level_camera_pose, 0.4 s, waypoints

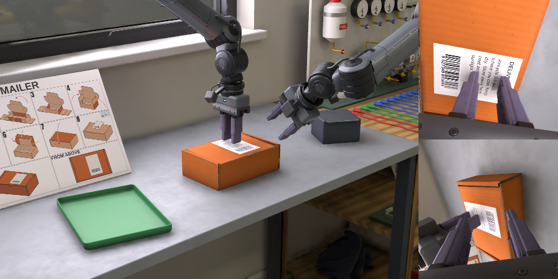R 174 517 1609, -46 71 53, 46 71 -53, 50. L 53 567 1672, 0 100 0, -65 0 76, 28. Base. Camera 659, 0 32 95, 100 1 0
R544629652454571553546571447050 L513642668500600500435500576028 B500500500

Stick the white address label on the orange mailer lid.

R560623666454571554546571447050 L520640660500600500435500576028
